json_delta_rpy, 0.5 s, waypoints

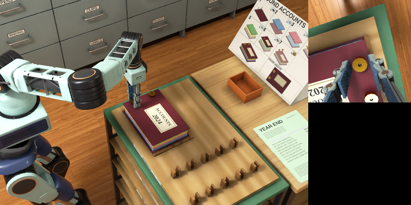R 433 -84 100, -1 0 -100, 5 100 0, 36. Base. Camera -63 -1075 1285, 34 58 -74, 86 -51 0

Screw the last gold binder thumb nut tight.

{"arm": {"position": {"x": 0.0, "y": 0.1, "z": 0.3}, "rotation": {"roll": 0.2, "pitch": -0.3, "yaw": 26.1}, "grip": 0.01}, "base": {"forward": -0.1, "left": 0.0, "turn_left": 0.0}}
